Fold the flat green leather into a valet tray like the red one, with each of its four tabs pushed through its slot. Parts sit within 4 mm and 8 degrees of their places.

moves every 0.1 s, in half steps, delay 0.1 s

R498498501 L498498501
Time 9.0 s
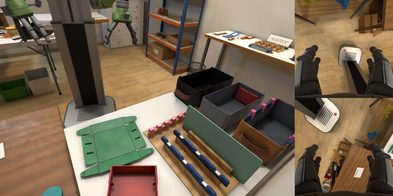C537 R382558423516599503580489442126t518426647i518574647m482574647r482426647e340514488 L471564450493598484407488465126t518574647i518426647m482426647r482574647e431527519

B502502500
B507506500
B515511500
R506502498 B523517500
B530522500
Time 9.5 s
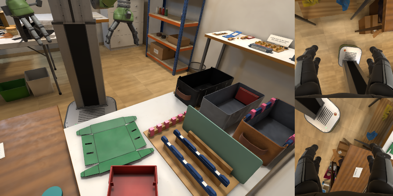C537 R385557421517599503580488442126t518426647i518574647m482574647r482426647e343514486 L474563448494598483407488465126t518574647i518426647m482426647r482574647e434527516

L510506493 B536527500
B541531500
B545535500
B549537500
B552539500
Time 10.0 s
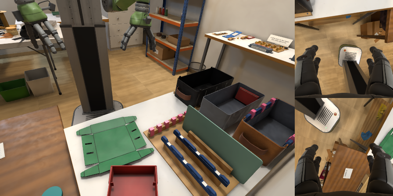C537 R408558403516599503580489442126t518426647i518574647m482574647r482426647e363514470 L496564430493598484407488465126t518574647i518426647m482426647r482574647e454527501

B553540500
B554541499
B555541499
B553540500
B550538500
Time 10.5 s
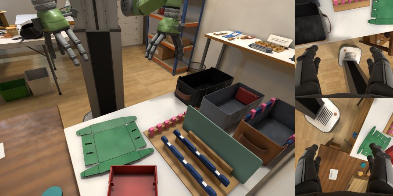C537 R437558379516599503580489442126t518426647i518574647m482574647r482426647e391514447 L526564406493598484407488465126t518574647i518426647m482426647r482574647e483527477

B547535500
B543533500
B538529500
R495498503 B532524500
B526519500
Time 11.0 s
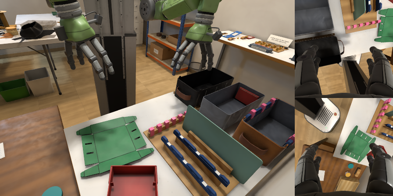C537 R461558360516599503580489442126t518426647i518574647m482574647r482426647e416514428 L549564388493598484407488465126t518574647i518426647m482426647r482574647e507527458

B518514500
B511508500
hold
hold
hold
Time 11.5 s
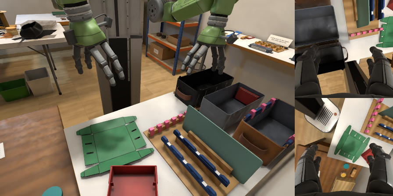C537 R467558355516599503580489442126t518426647i518574647m482574647r482426647e424514421 L556564382493598484407488465126t518574647i518426647m482426647r482574647e516527451

hold
hold
hold
hold
hold
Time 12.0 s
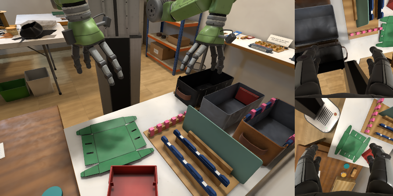C537 R467558355516599503580489442126t518426647i518574647m482574647r482426647e424514421 L556564382493598484407488465126t518574647i518426647m482426647r482574647e516527451

hold
hold
hold
Re498480504
Re497468507
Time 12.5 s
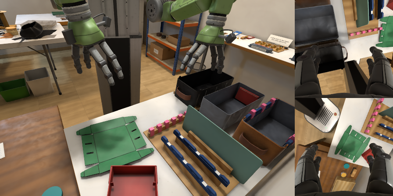C537 R467558355516599503580489442126t518426647i518574647m482574647r482426647e424514421 L555564383493598484407488465126t518574647i518426647m482426647r482574647e516527451

Re497468507 Lt500499500i500501500m500501500r500499500
R502502496494486499500t500506500i500494500m500494500r500506500 L503490491494502499500t500494500i500506500m500506500r500494500
R505506487486464498500t500512500i500489500m500489500r500511500 L508474473489504498500t500488500i500512500m500512500r500488500
R505510479477444502500t500511500i500489500m500489500r500511500 L515462455483506497500t500489500i500511500m500511500r500489500
R504510475471430508500t500509499i500489499m500489499r500511499 L522452444479508495500t500491500i500511500m500511500r500489500
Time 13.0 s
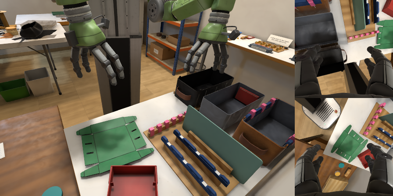C537 R468559353516599499590485458114t518435647i518565647m482565647r482435647e424509422 L557561378494597479406487468113t518565647i518435647m482435647r482565647e517526450

R504512475469418515500t500506500i500489500m500489500r500511500 L526448436473512489500t500494500i500511500m500511500r500489500
R506518477467412523500t500505500i500489500m500489500r500511500 L528446432469514483500t500495500i500511500m500511500r500489500
R508526480465412530500t500505500i500488500m500488500r500512500e492498510 L525462434471516469500t500495500i500511500m500511500r500489500
R511532480463412531500t500507500i500489500m500489500r500511500 L519484436477518453500t500493500i500511500m500511500r500489500
R513536476460414530500t500508500i500489500m500489500r500511500 L511496439481518445500t500492500i500511500m500511500r500489500
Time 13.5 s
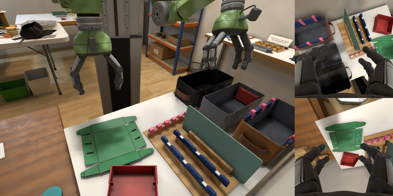C537 R470564345505597478592504539086t518446647i518548647m482548647r482452647e423510423 L565549359507590456402500482087t518554647i518452647m482452647r482548647e522529443

R514540471457416530500t500509500i500488500m500488500r500512500 L504498439483516441500t500492500i500511500m500511500r500489500
R518546463455418529500t500509500i500488500m500488500r500512500 L493500437482516439500t500492500i500512500m500512500r500488500
R522546455451422527500t500509500i500488500m500488500r500512500 L483498437482514439500t500491500i500512500m500512500r500488500
R523534450446428528500t500508500i500488500m500488500r500512500 L472498439482514439500t500491500i500512500m500512500r500488500
R518518449442436533500t500511500i500488500m500488500r500512500 L462498441480516440500t500489500i500513500m500513500r500487500
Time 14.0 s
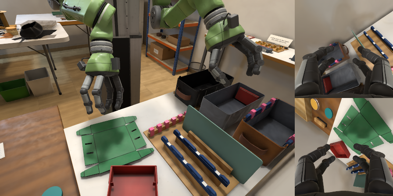C537 R475576334509582444534550579055t518459647i518531647m482531647r482469647e420516427 L565548341544567441414550493056t518541647i518469647m482469647r482531647e519534447

R514502454441440541500t500512500i500489500m500489500r500511500 L457500452482518439500t500488500i500512500m500512500r500489500
R513494459442442550500t500512500i500494500m500494500r500506500 L456502468484518438500t500487500i500506500m500506500r500494500
R516496464444442556500t500512500i500496500m500496500r500504500 L463504485488518438500t500487500i500504500m500504500r500496500
R520504469448442558500t500503499i500494498m500494498r500506498 L477506502491516435500t500496499i500507498m500507498r500493498
R520514476450438562500t500511496i500481493m500481493r500519493 L479504508496518435500t500489496i500519493m500519493r500481493
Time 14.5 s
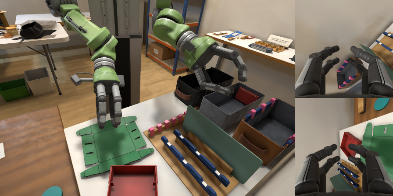C537 R480576321521552417463583542026t518477647i518519647m482519647r482481647e418522428 L555547330561527426454588494024t518522647i518481647m482481647r482519647e520537453

R520520483453438565500t500504500i500501500m500501500r500499500 L470502502500524434500t500497499i500502499m500502499r500498499
R515522490454438564500t500507499i500493498m500493498r500507498 L455504492504532439500t500490498i500508497m500508497r500492497
R512520496456436562500t500514495i500486493m500486493r500514493 L442510480507540447500t500501502i500490503m500490503r500510503
R507520503456436562500t500499501i500506502m500506502r500494502 L432518469511544456500
R504520509455436561500i500512504 L426524464513548462500i500491503
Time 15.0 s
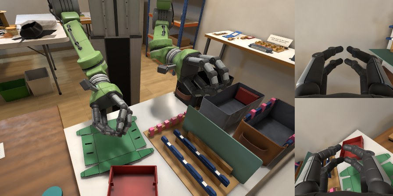C537 R486580317546534418416547472000t518490643i518503641m482506642r482494642e420525427 L543548327544499410507600502011t518515646i518488645m482488645r482512645e521538459

R500522514456436562500 L422532462514552468500
R497522517454438564500 L422540464519552475500t500501500
R488522525454438566500 L425548469521552478500
R482518530454440566500m500501500 L428554477524552478500
R477510538450438562500 L433560488526550477500
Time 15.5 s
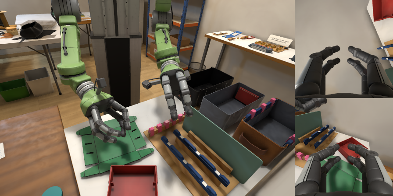C537 R485587322568539438443474422020t518482646i518518646m482517646r482483646e422527427 L521559317499508400536593507019t518518646i518482647m482482646r482518646e519540456

R476494543447434554500 L441570500530548477500
R478484549447430547500 L452572512532548475500
R482484551449426543500 L462568522531546474500
R485496549454424539500 L464552525525548473500
R485510545458424541500 L461532525518554473500
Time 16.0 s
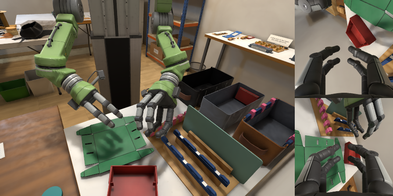C537 R480586336579550465519425436020t518482647i518518646m482518646r482483647e423528430 L505579319463539416561579510020t518518646i518482647m482482646r482518646e519540448

R484522536463426545500 L456526521515556473500
R484532526470428548500 L456528514517554471500
R488538514475428549500 L460536509519550467500
R495538503478430549500 L467544501522544465500
R505532497484436543500 L474544498522534465500
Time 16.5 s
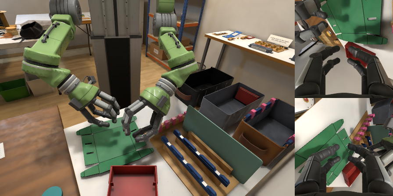C537 R475595344564577498576436495020t518482647i518518646m482518646r482483647e424529421 L494590324444564448580559486020t518518646i518482647m482482646r482518646e521539434

R513524494491444533500 L482540498520526469500
R515516494497456524500 L487530499516518474500
R518508497499464516500 L490520500511516480500
R512502499499476508500 L493510500506510488500
R504500502 L496502501
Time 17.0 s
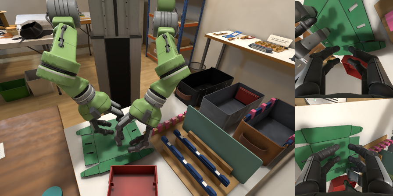C537 R478601342540590516583457535020t518482647i518518646m482518646r482483647e429528405 L490600323453583470588541476020t518518646i518482647m482482646r482518646e520535419

hold
hold
hold
L501498502500502500500
R500504500
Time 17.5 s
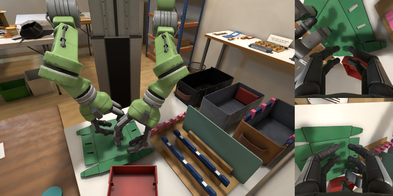C537 R478601343539590517583457537020t518482647i518518646m482518646r482483647e430527404 L490600324454584471588541476020t518518646i518482647m482482646r482518646e519535418

R500520500501500502500
R498532504
R494528516
R488520528
R483510539
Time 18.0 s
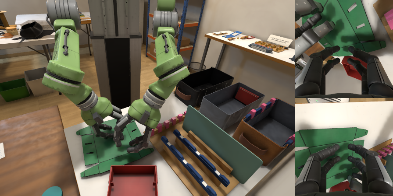C537 R477607344539591518583458536020t518482647i518518646m482518646r482483647e430529403 L490600323453584472588541476020t518518646i518482647m482482646r482518646e519535418

R480502545
R482502547t500498501
R482502544t500497501 L500500503
R483502541 L498500501
R487498534
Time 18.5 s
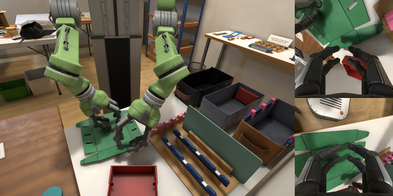C537 R472608355539591517583458537018t518484646i518518646m482518646r482483647e426530414 L490600324453584471588541476020t518518646i518482647m482482646r482518646e519535418

R496490515t500496502 L498498504499500498500
R502486499 L498500504
R503492493t500499500 L500506503
R503504493t500501499 L500514503
R502512496 L501518502
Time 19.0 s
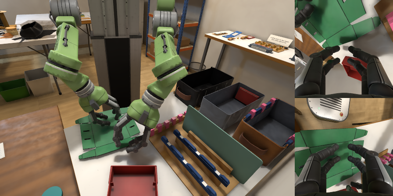C537 R471607357539591517583458536021t518481647i518518646m482518646r482483647e425529418 L489601324454584471588540476020t518518646i518482647m482482646r482518646e519535418

R502512499t500501500 L501514502
R500510503 L500508503
R501510504
R501508504r500499500
Rt500496502r500498501
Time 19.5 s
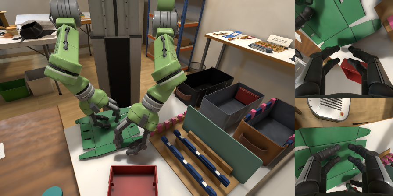C537 R471608356538591517583458537017t518485645i518518646m482518646r482484646e426530416 L489604324454584471588540476020t518518646i518482647m482482646r482518646e519535418

Rr500497501
Rt500495502
Rt500494502r500496501
Rt500493502
Rt500493503r500495501 L501498502
Rt500492503
Rr500495502 L501498502
Rt500492503
Rt500491503
hold
Rt500491503r500495502
Rt500490503e499514506 Le500498500
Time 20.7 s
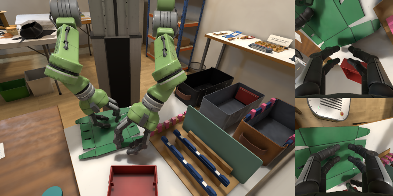C537 R471608356538591517583458537018t519484646i518518646m482518646r482483646e426530416 L489604324454584471588540476020t518518646i518482647m482482646r482518646e519535418

Re497524507 Le500496500
hold
Rt500489503e499518506 L500500500e500498500
R501510504 L500510500
R501512504t500489504 L502518499
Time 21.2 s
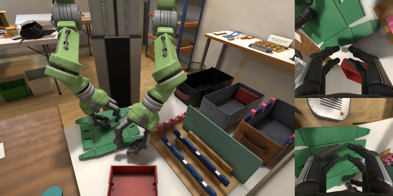C537 R471608356538591517583458537018t519484646i518518646m482518646r482482646e425533417 L489604324454584471588540476020t518518646i518482647m482482646r482518646e519534418

L502518499
Rt500488504 L501514502
Rr500494502 L497508507
Rt499487504 L495506513
L495506513t500503501
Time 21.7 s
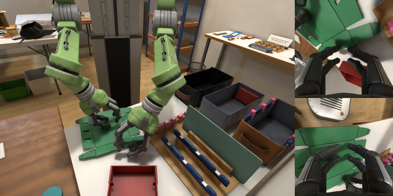C537 R471608356538591517583458537018t519484646i518518646m482518646r482483647e425534417 L489607324454584471588540475018t518516646i518482647m482482646r482518646e519534417

Rt499486504 L496504515
L496498515t501502501
L496490515
Rt499485504r500493502 L494484516
L493482522t502497500
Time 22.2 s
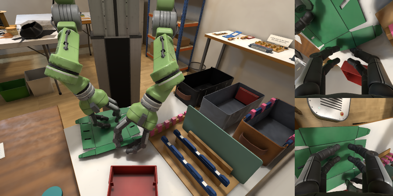C537 R471608356538591517583458536018t519484646i518518646m482518646r482483646e425534417 L488605326454584470588540475024t517522648i518482647m482482646r482518646e519535420

L491484526t502495499
L489488530t502494499
L487492534t502494498
Rr500493502 L487494531
L489496527t501496499
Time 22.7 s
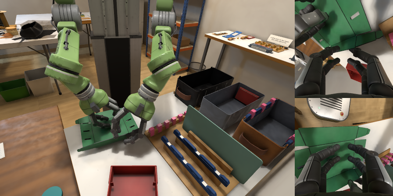C537 R471608356538591517583458536019t519483646i518518646m482518646r482482647e425534417 L486601332454584471588540475020t519519647i518482647m482482646r482518646e519536426

L490500524t500496499
L491502518
L493504515
Rr500492501 L495504511t500496498
L495506511
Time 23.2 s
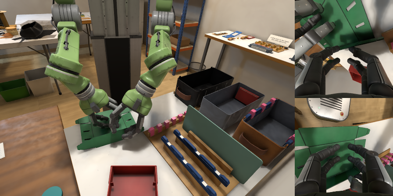C537 R471608356538591517583458536019t519483646i518518646m482518646r482482647e425534417 L484600337454584470588540475021t518520647i518482647m482482646r482518646e518537431

Rt499486503r500492502
Rr500493502 Lt501494498
hold
L497502507t501493498
Rr500494503 L502492499
Rt500493502i500498499m500498499r500497501 L505480489t501492498
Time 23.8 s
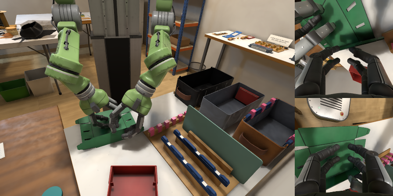C537 R471608356538591517583458536019t518483646i518518646m482518646r482481646e425534417 L484600337454584471588539475022t518520647i518482647m482482646r482518646e518537431

R499512506t500501500i500493498m500493498r500505499 L507470485t501493498
R498510504t500506499i500488496m500488496r500511497 L507468485
R497500500t500508498i500487495m500487495r500513495 L507474483t501499500
R493490490t500505499i500492497m500493497r500509497 L507482483t500504501
R481488469t500493503i500511504m500511504r500491504 L505490489t499505502
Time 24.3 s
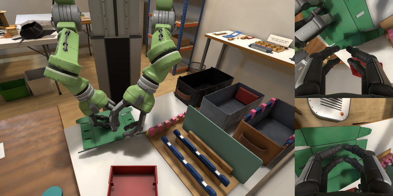C537 R471609356538591517583458536000t518490644i518506642m482506642r482492643e425534417 L486594332454584471588540476014t519513645i518482647m482482646r482518646e519536428

R468492454i500513505r500490504
R461500451t500493502r500491503
R460504457 Lt500501500
R457506469
R455504478
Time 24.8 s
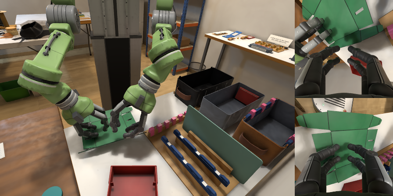C537 R462608344539590518583457536019t518483646i518518647m482518647r482483646e426533408 L486593331454584471588540476019t518517647i518482647m482482646r482518646e519535426

R458502485
R466500490t500498501 L498500504
R490492500r500498501 L487504506507500500500
R511484509501502502500t500497501 L475510510513500498500
R513484522503510500500t500499500 L465514512515502497500
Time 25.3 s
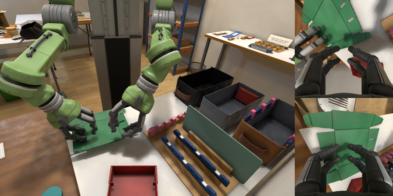C537 R454607341539590517583457536020t518482647i518518647m482518647r482482647e425533405 L484594332454585474588541477019t518518647i518482647m482482646r482518646e518535426

R506490537506518501500 L458516517518502497500
R503494554508524501500t500501500 L455518519520500498500
R502492562510528500500 L454518518522500497500
R501492565513532501500 L454518518522502497500
R501494565513532501500 L457518518520502498500
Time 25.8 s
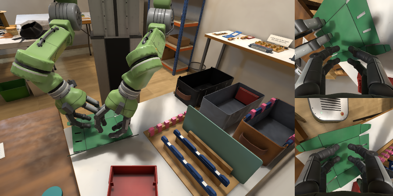C537 R456604353541590515589457515020t518482647i518518647m482518647r482482647e424533417 L472599336457590491589542484019t518518647i518482647m482482646r482518646e515533419

R501494565513532501500 L460520516518500497500
R501494565513530501500 L465522512516500499500
R502496559512528499500 L477524509512500499500
R501498502500500500500 L501498502500500500500
hold
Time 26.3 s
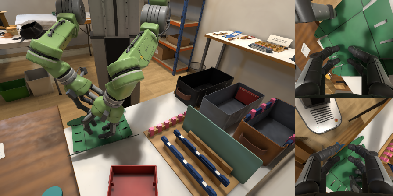C537 R456603369544589514590458486020t518482647i518518647m482518647r482482647e423530435 L463605340458591504590542490019t518518647i518482647m482482646r482518646e510530410

hold
hold
hold
hold
R500500503
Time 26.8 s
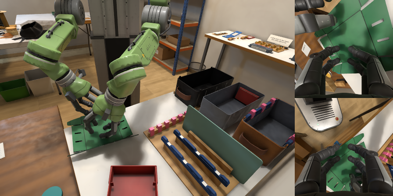C537 R456603365543589514590457492020t518482647i518518647m482518647r482482647e423531432 L465603339458591502590542489019t518518647i518482647m482482646r482518646e510530411

Re500516503 Le499498498
Re500524503 L501500502e499496498
Re499520506 Le502500499
hold
hold
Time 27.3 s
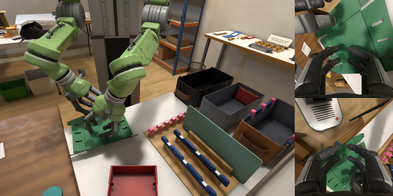C537 R456603365543589514590457492020t518482647i518518647m482518647r482482647e423534432 L465603339458591502590542489019t518518647i518482647m482482646r482518646e510530411

hold
hold
hold
Re501514502 Le500498500
hold
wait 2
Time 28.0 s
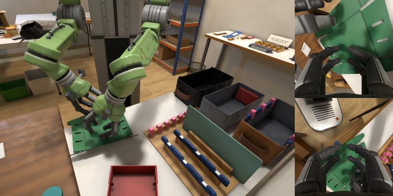C537 R456603365543589514590457492020t518482647i518518647m482518647r482482647e423536433 L465603339458591502590542489019t518518647i518482647m482482646r482518646e510530411

hold
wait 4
R501498509500504500500e499486506 L497504502503500500500e496480488
R501498519503508500500 L494510502504498499500e495478482
R502498528504512499500 L496516501e495490486
R502498530504514499500 L500524503e498502490
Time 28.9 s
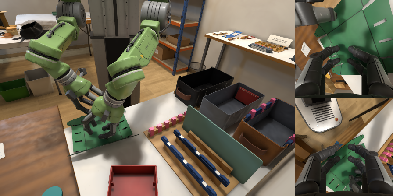C537 R456603368544589514590458488020t518482647i518518647m482518647r482482647e423534434 L464605339458591504590542490019t518518647i518482647m482482646r482518646e510527409

R502500528504512499500 L500516500e499500491
R503504522504508499500 L501514504500500500500e498500494
R502508513503506500500 L500512503e499500496
R502510506 L500512503t500503501e500502497
Lr500501501e500502500
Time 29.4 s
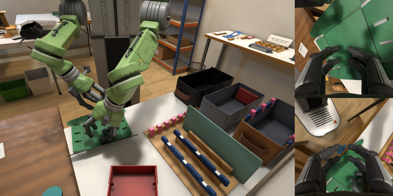C537 R457604373545588513588458479020t518482647i518518647m482518647r482482647e423533440 L464608339458591504590542490016t519514645i518482647m482482646r482516645e509527407

L498510504t500506503r500502502
Lr500503502
Lt499508503r500504502
R500502500 L499510506501500502500r500505502
R499508498 Lt499509503
R499514498 Lt499510503r500505502
